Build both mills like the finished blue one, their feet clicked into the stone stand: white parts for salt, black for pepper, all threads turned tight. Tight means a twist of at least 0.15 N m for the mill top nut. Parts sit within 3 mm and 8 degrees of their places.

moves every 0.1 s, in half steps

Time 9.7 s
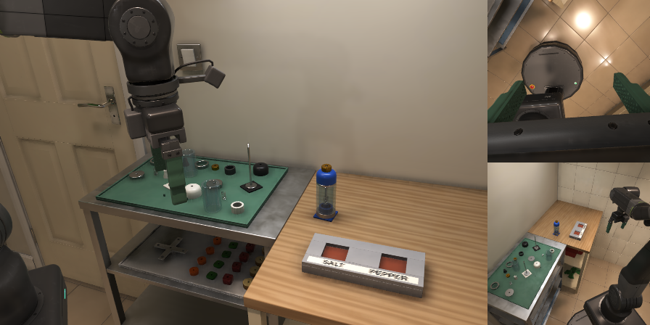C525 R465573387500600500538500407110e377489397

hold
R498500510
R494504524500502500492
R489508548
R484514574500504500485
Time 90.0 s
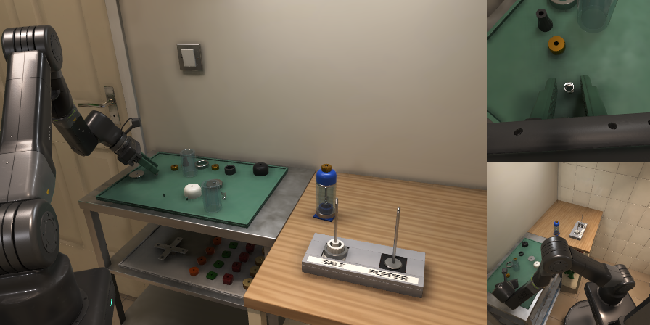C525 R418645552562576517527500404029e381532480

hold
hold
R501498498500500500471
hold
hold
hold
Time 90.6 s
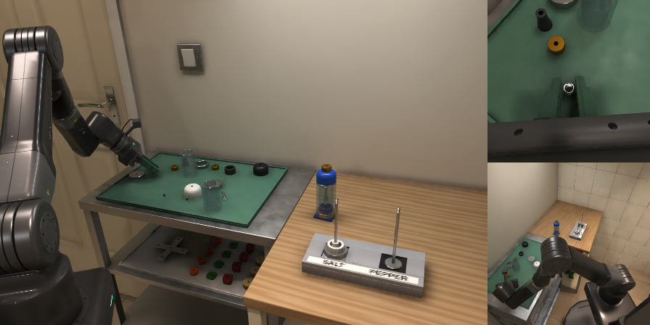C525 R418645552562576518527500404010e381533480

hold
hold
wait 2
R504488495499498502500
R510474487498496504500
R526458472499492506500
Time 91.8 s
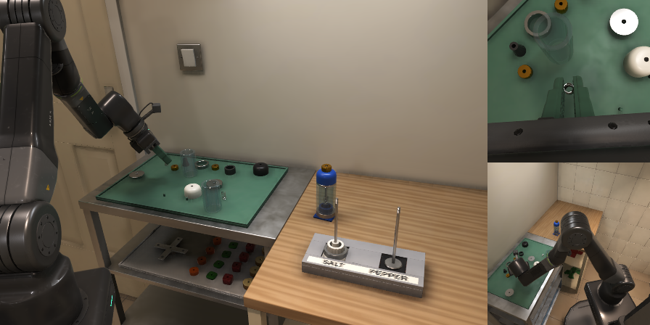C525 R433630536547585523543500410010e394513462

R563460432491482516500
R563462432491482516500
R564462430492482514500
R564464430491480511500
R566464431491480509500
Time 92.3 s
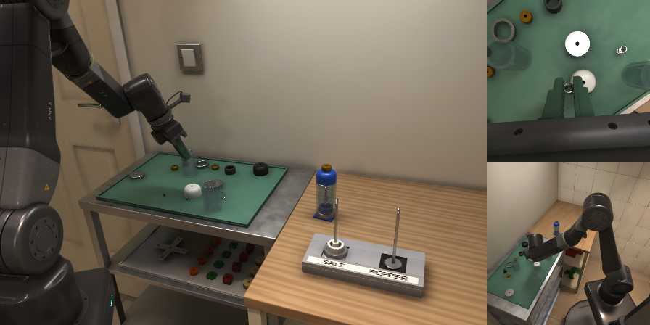C525 R451619517531592523558500419010e405502444

R568466432492480507500
R569468430493480506500
R569470430494480504500
R569472430497480503500
R570474428497480501500
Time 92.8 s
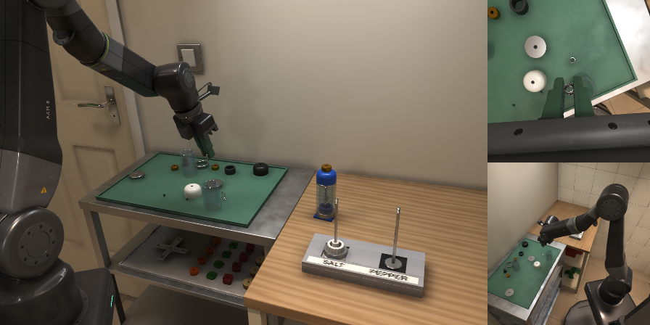C525 R470611498521595523573501431010e412497430

R571474429498480499500
R571476429498480499500
R571478429501480498500
R571480429503480497500
R571482429504480495500
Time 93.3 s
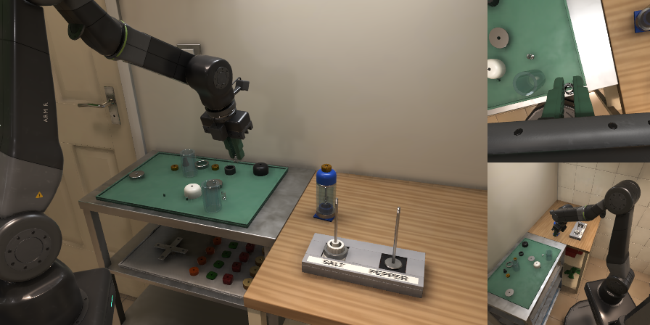C525 R490605479517594528585501447010e418495420

R571484429507480494500
R571486429509480495500
R571488429509478495500
R573490430511478494500
R572490432514480493500
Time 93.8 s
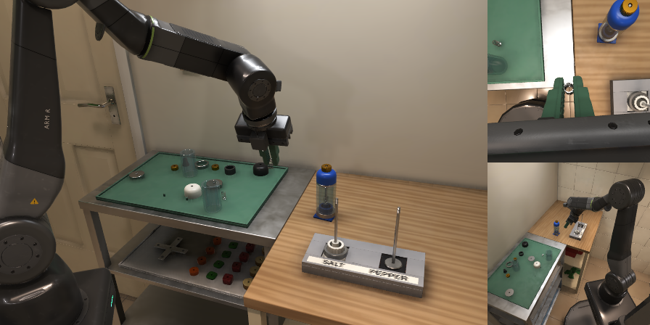C525 R510601460514591540594501465010e428496413

R572492432516480494500
R571494431518480495500
R571498431518480495500
R570500433518480495500
R564506436518480495500
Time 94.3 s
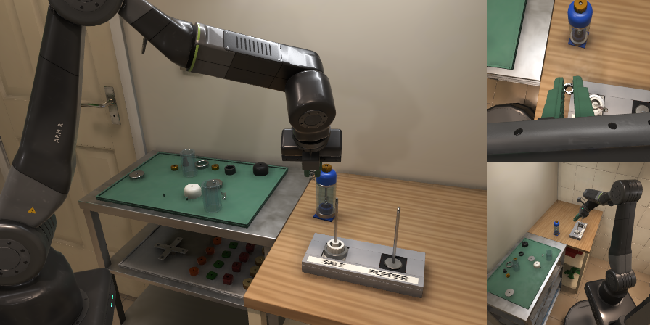C525 R530601441509582556599500483010e445502405

R556512444517482497500
R537516462512488499500
R520518480
R505510494503498499500
hold
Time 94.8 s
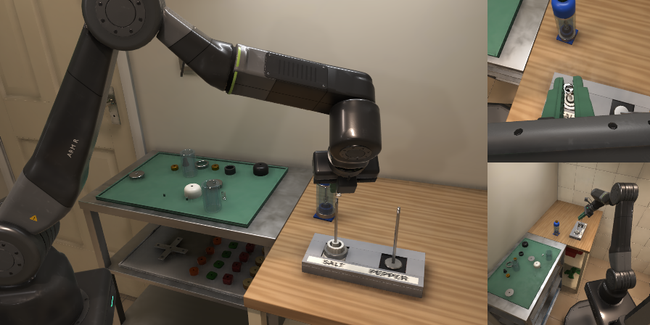C525 R540605432504576564600500493010e457510399

hold
hold
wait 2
R495498502
hold
hold
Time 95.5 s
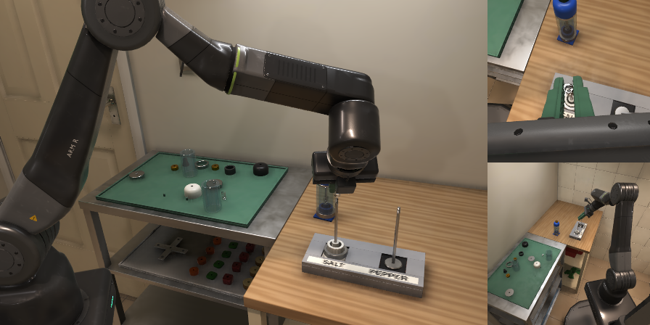C525 R539605432505576564600500493010e457509399

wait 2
R496500500
R496510500
R496518500
R498512499
hold
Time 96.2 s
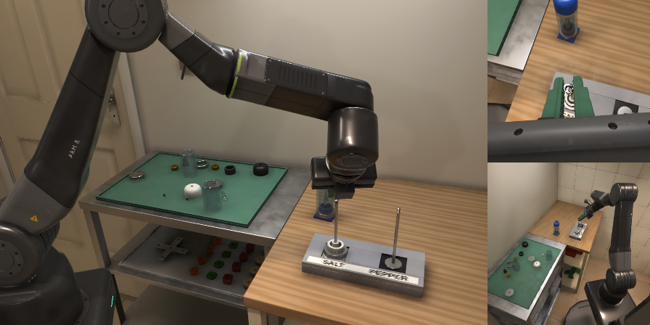C525 R539607432504576564600500493010e458510399

hold
hold
R497508501
R497520501
R499536502
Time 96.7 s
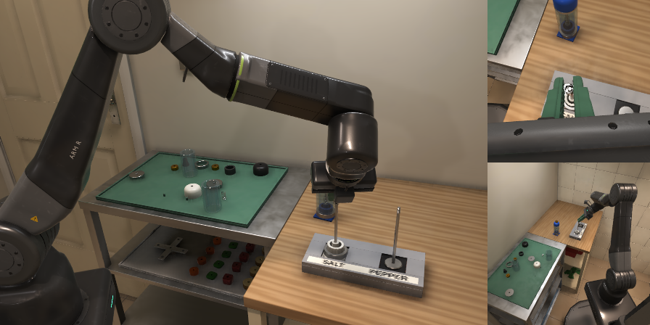C525 R539610432505576564600500493010e459511400

R498554499
R498566499
R498570499
R498568499
R497558501
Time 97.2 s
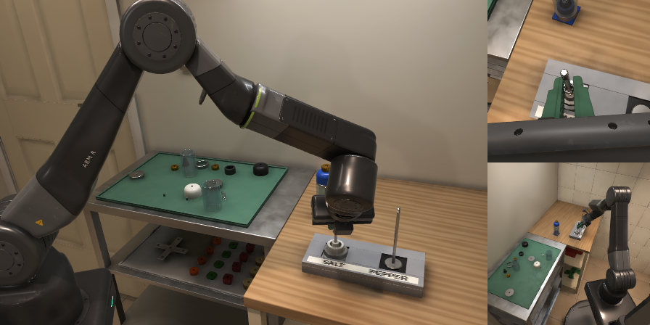C525 R539629432504576565600500493010e467518400

R498540499
R498524499
R498512499
R497502501
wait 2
R497500501499500502518
